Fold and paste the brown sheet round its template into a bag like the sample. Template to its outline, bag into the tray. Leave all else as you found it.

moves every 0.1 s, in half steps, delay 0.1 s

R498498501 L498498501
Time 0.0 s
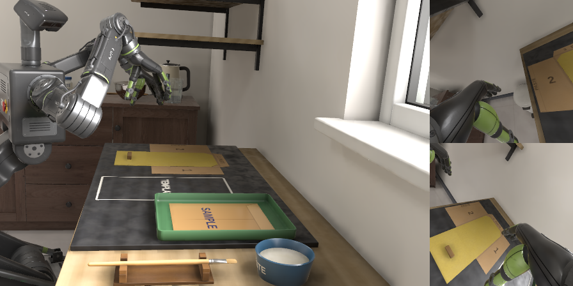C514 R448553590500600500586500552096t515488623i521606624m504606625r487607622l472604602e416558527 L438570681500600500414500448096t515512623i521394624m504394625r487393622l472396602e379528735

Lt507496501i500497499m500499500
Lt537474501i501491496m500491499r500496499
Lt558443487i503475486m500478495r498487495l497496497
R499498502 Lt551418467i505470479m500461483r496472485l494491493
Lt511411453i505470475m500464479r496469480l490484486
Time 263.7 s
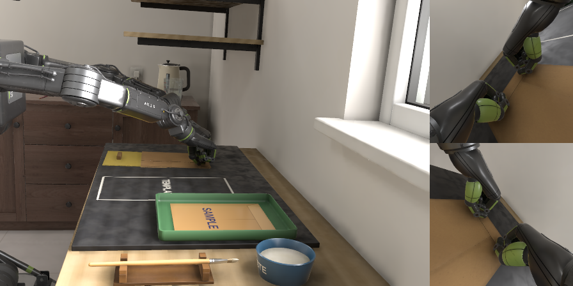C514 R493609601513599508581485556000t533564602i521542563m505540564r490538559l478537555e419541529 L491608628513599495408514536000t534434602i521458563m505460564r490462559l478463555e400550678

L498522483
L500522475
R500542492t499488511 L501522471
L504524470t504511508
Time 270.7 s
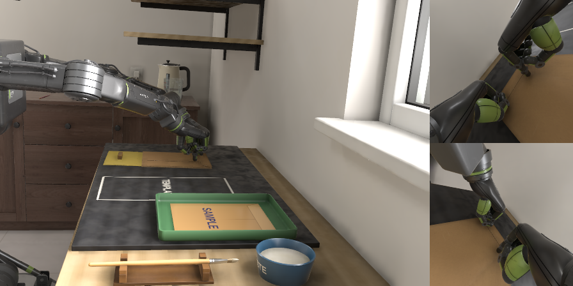C514 R483603612516598511579481559000t521544581i516555626m506543574r490540566l477539560e419538529 L490608635513599495408514537000t534434601i521458563m505460564r490462559l478463555e397550684

R442524493
R442524493i501491498 Lt498510510
R444526494497498505500i502489497
R444526492i502487497 Lt498511510
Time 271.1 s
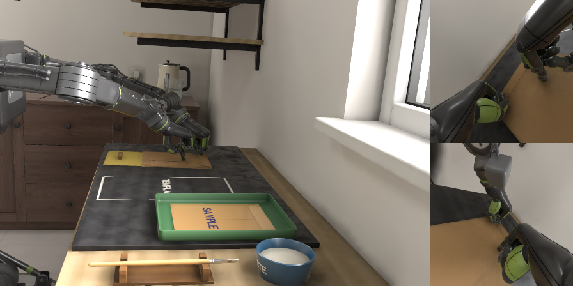C514 R474603611516598512579480558000t521544581i515558627m506543574r490540566l477539560e417539523 L490608635513599495408514537000t534434601i521458563m505460564r490462559l478463555e397550684

R442526493i503483496
R442526493i503481495
R442528491i503482495
R442528491i503480494
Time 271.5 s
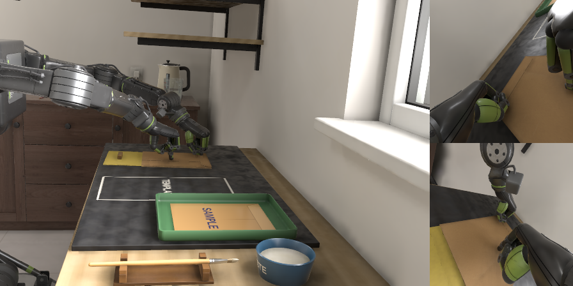C514 R464603610517598512578479559000t521544581i515560627m506543574r490540566l477539560e415541517 L490608635513599495408514537000t534434601i521458563m505460564r490462559l478463555e397550684

R440528491i503481494
R440528491i504480493
R442528491i504479492
R444526492i503479491 Lt498512510
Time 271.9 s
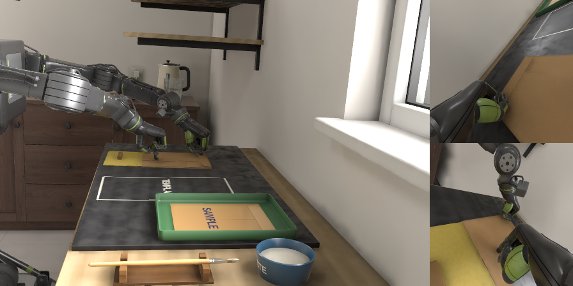C514 R452603608517598512578479559000t521544581i517553626m506543574r490540566l477539560e414543513 L490608635514599495408514537000t534434601i521458563m505460564r490462559l478463555e397550684

R460528494i500481491
hold
Ri503487494
hold
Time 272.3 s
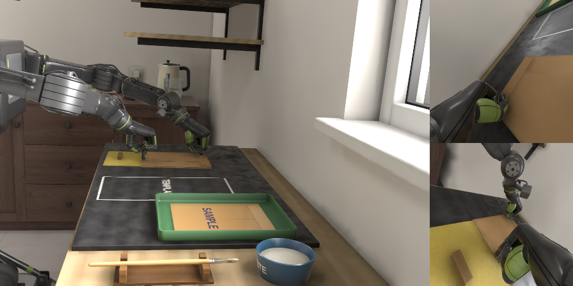C514 R446603608517598512578479559000t521544581i518543623m506543574r490540566l477539560e413544512 L490608635514599495408514537000t534434601i521458563m505460564r490462559l478463555e397550684

R493524496i502489495 L498528508t498512511
R493512496i502490495 L498516508
R495498497t500501500i502491496 L497504510
R497480497i501493497 L496488514
